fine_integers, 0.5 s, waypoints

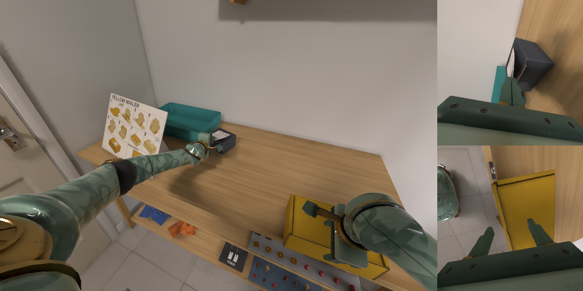R 481 -79 119, 34 6 -94, 92 19 34, 72. L 737 451 98, 95 19 -25, -25 -4 -97, 0. Base. Head 32 36. Camera 145 46 579, 69 43 -59, 53 -85 0
48068,-7853,11872,18301,22372,3852,7157,73669,45084,9808,-14921,12335,-9419,31,0,0,0,5579,6292

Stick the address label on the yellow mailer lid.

48059,-7850,11878,18300,22372,3854,7157,74289,44974,14370,-14932,12309,-9401,0,-5,-13,0,5566,6297
